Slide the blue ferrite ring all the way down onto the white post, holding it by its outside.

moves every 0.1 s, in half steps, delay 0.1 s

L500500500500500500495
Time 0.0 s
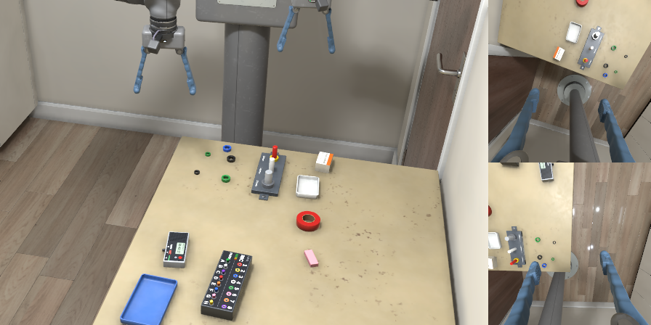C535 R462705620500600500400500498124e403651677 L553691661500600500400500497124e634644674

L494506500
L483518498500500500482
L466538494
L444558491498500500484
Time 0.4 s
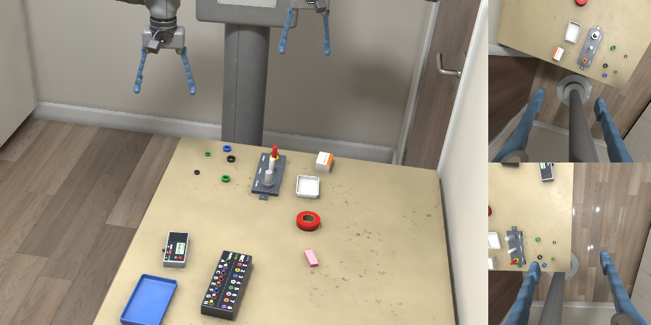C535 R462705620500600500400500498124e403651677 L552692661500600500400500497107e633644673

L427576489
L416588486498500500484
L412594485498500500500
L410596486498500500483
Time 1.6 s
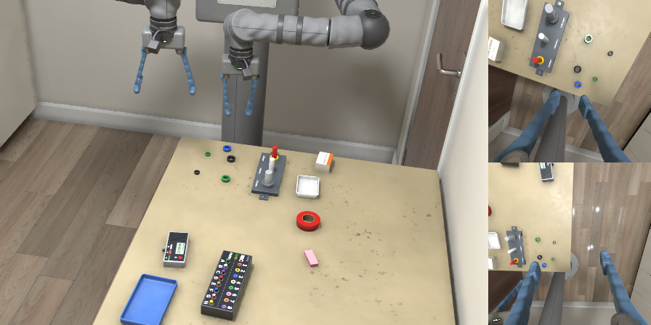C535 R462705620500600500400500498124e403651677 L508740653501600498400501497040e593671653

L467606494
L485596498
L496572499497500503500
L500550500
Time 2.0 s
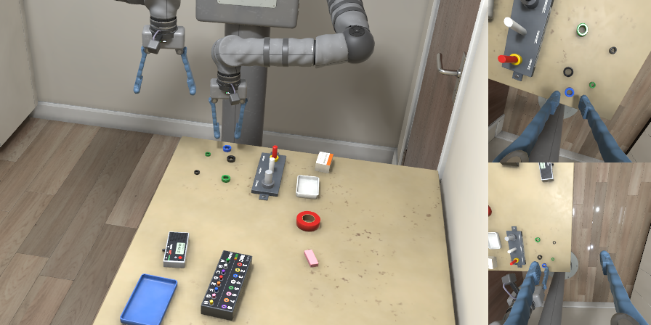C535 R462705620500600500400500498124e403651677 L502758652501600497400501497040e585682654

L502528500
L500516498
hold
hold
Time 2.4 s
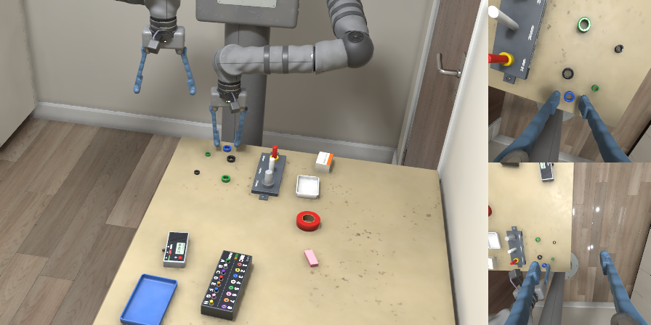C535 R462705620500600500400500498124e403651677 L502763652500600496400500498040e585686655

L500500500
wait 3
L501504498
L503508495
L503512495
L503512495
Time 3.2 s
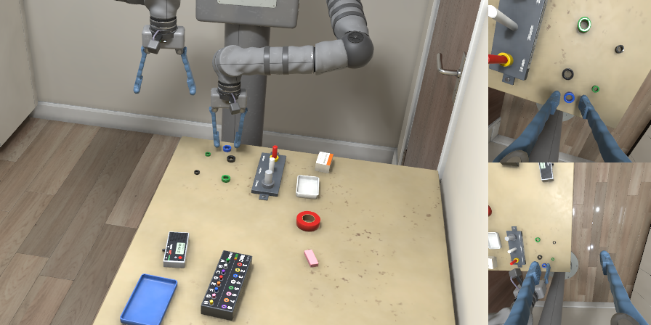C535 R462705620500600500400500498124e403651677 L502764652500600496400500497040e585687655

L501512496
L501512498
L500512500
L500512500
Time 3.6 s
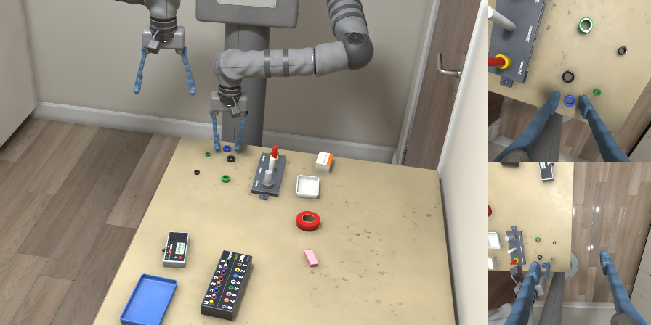C535 R462705620500600500400500498124e403651677 L503766651500600496400500497040e585688655

L500510500
L500510500
L500500500
hold
hold
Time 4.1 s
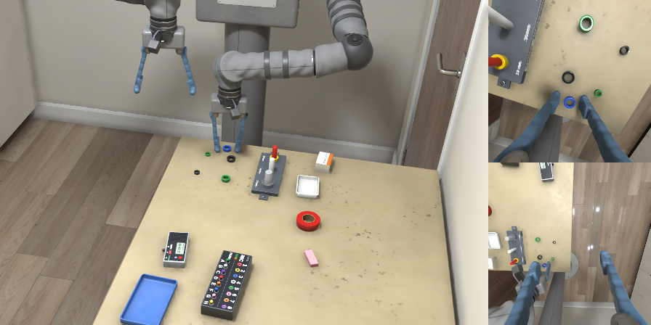C535 R462705620500600500400500498124e403651677 L503768651500600496400500497040e585688656

hold
hold
hold
L500504500500500500492
L500506500500500500475
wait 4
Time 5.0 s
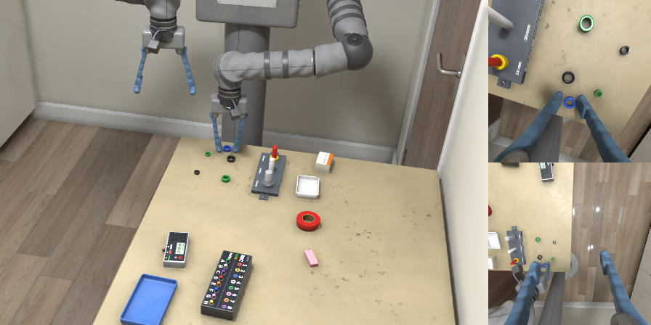C535 R462705620500600500400500498124e403651677 L503768651500600496400500498024e585688656

hold
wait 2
L500490502
L500470502
L501434498
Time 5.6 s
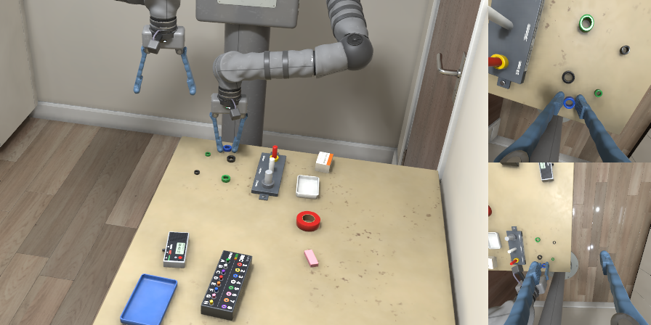C535 R462705620500600500400500498124e403651677 L503767651500600496400500498024e585688656

L506406492
L528404470
L555420447e553446497
L580454424e572464507
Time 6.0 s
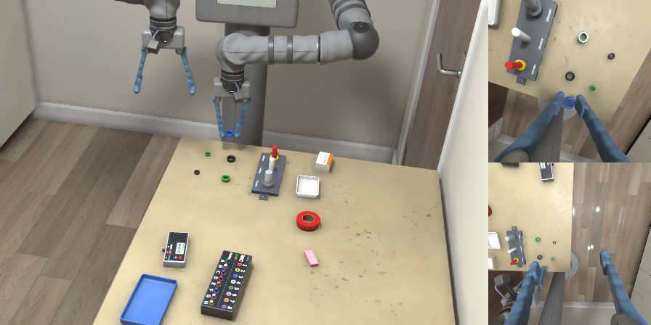C535 R462705620500600500400500498124e403651677 L505753649500600495400500498024e587679653

L592480413e578476514
L595498408e572484517
L593504411
L581508420
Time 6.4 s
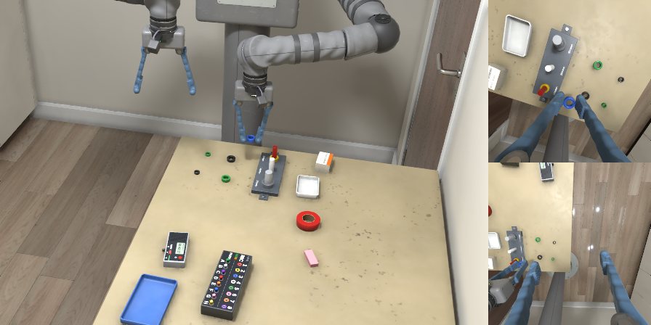C535 R462705620500600500400500498124e403651678 L521749634500600497400499498024e600674655

L568512435
L547512455
L528510472
L513508486
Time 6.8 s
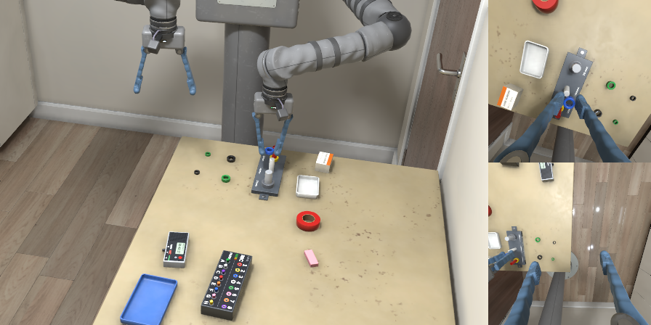C535 R462705620500600500400500498124e403651677 L532751623500600496400500498024e608673658

L506506492
hold
hold
L502500500
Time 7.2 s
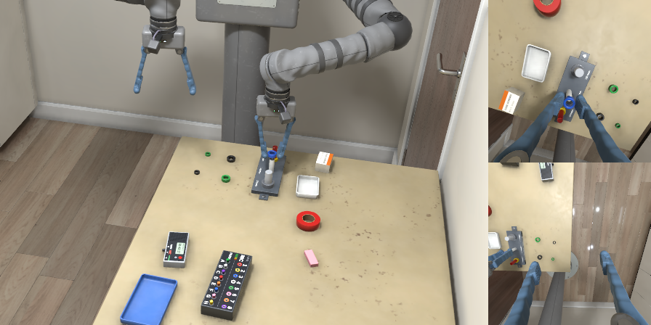C535 R462705620500600500400500498124e403651677 L533752622500600496400500498024e609673658

hold
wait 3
L500504498
L500508498
L500512498
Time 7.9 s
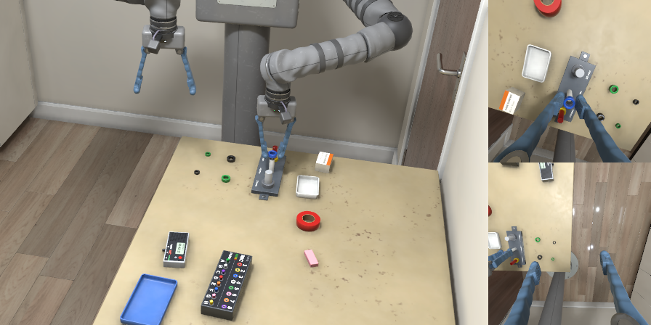C535 R462705620500600500400500498124e403651677 L534752622500600496400500497024e609673658

L502510500
L502510500
L500508500
L500510500
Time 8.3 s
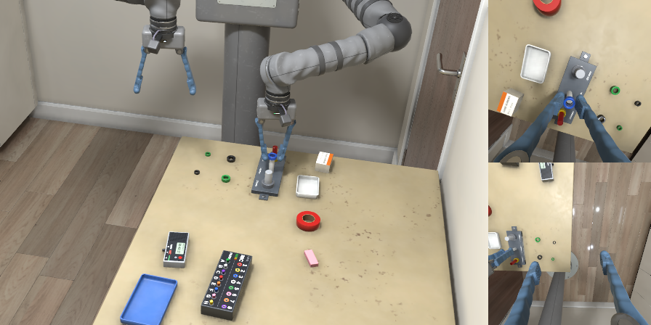C535 R462705620500600500400500498124e403651677 L534753622500600496400500497024e609674658

L500510500
L500510500
L500512502
L500512502
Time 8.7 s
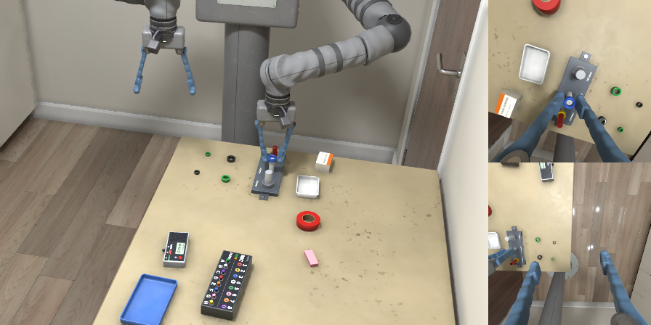C535 R462705620500600500400500498124e403651677 L534755621500600496400500497024e609675658

L500512502
L500512502
L500512502
L500514502
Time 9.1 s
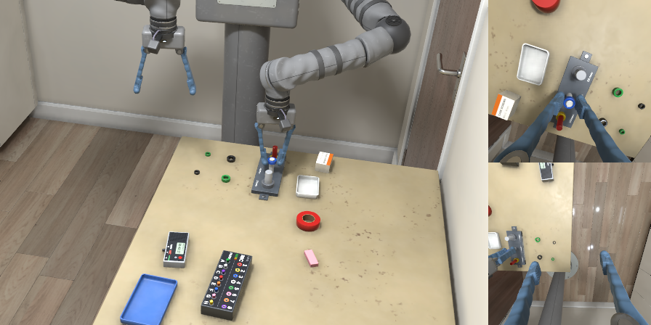C535 R462705620500600500400500498124e403651677 L534757621500600496400500497024e608676658

L500514502
L500514502
L500514502
L500514502
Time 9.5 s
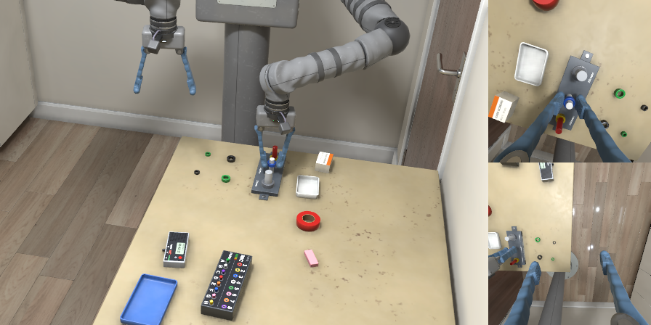C535 R462705620500600500400500498124e403651677 L534759621500600496400500497024e608678659

L500514502
L500514502
L500514502
L500512502
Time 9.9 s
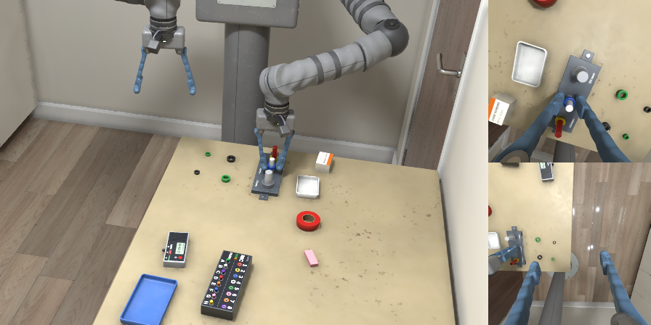C535 R462705620500600500400500498124e403651677 L534761621500600496400500497024e608679659

L500512502
L500514502
L500514502
L500512502
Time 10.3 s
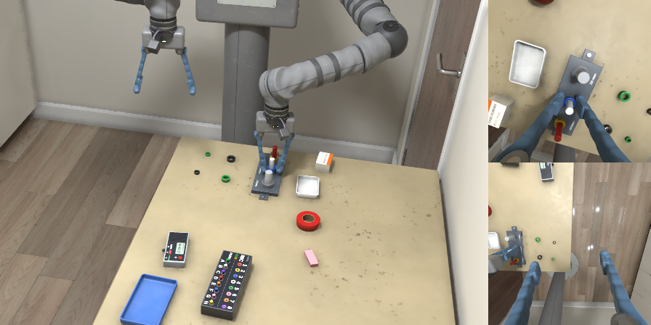C535 R462705620500600500400500498124e403651677 L534763621500600496400500497024e607680659

L500512502
L500510502
L500512502
L500516502
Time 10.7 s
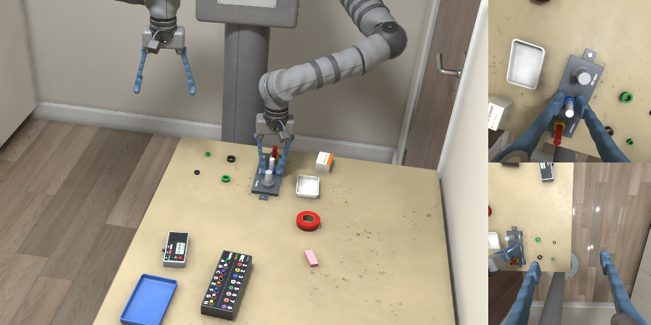C535 R462705620500600500400500498124e403651677 L534765621500600496400500498024e607681659

L500500500
hold
hold
hold
hold
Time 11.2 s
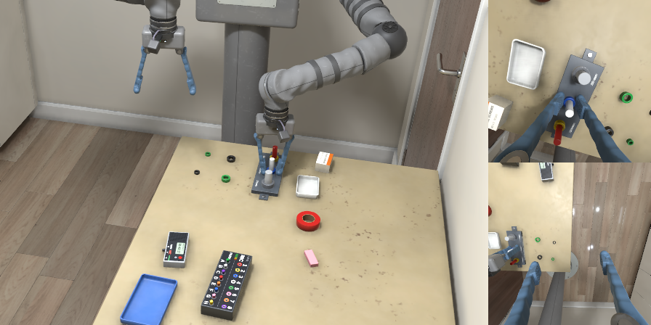C535 R462705620500600500400500498124e403651677 L534765621500600496400500498024e607680659

hold
L500500502500500500514
hold
hold
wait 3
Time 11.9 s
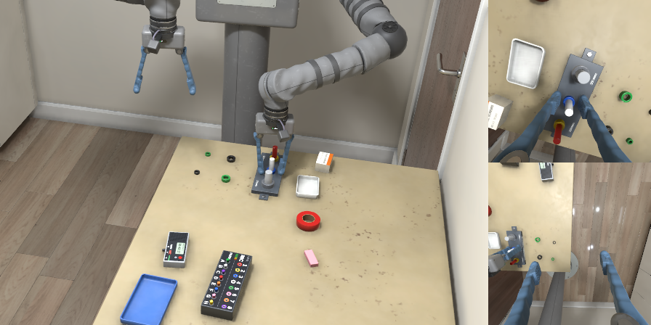C535 R462705620500600500400500498124e403651677 L533765622500600496400500498037e607680659

L502500500
L502494500
L502482500
L500464500
L498446499
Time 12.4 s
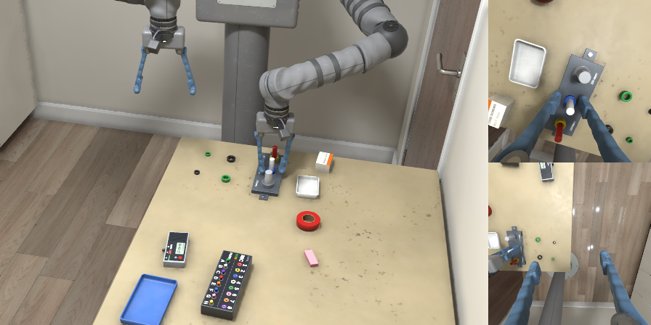C535 R462705620500600500400500498124e403651677 L534763622500600496400500497038e607680659

L500428498
L500416500
L500412500
L500420500
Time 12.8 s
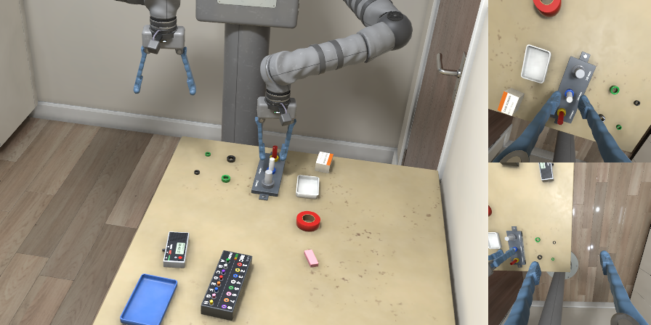C535 R462705620500600500400500498124e403651677 L534751622500600496400500497038e609673658

L500440500
L500460500
L500480500
hold
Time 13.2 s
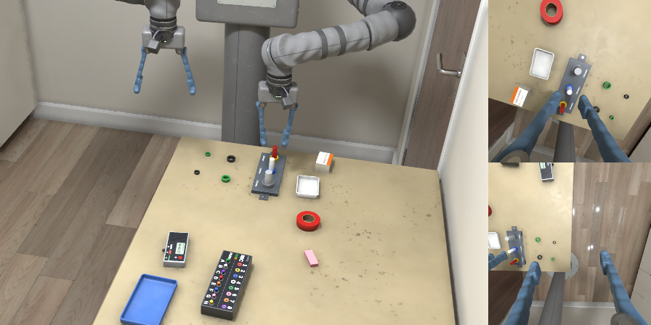C535 R462705620500600500400500498124e403651677 L534741622500600496400500498038e610666658

hold
hold
hold
hold
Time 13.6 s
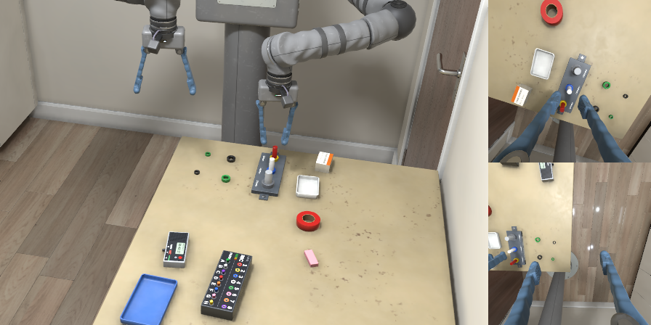C535 R462705620500600500400500498124e403651677 L534740622500600496400500498038e610665657

hold
hold
hold
hold
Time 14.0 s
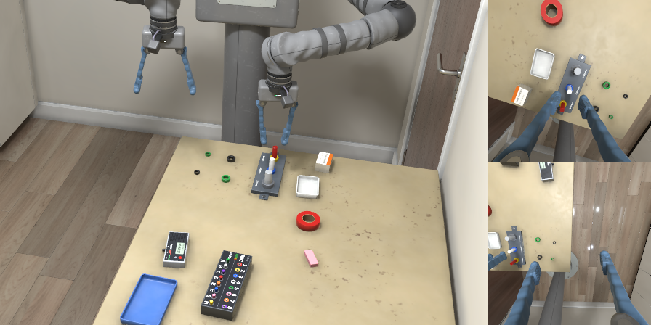C535 R462705620500600500400500498124e403651677 L534740622500600496400500498038e610665658

done
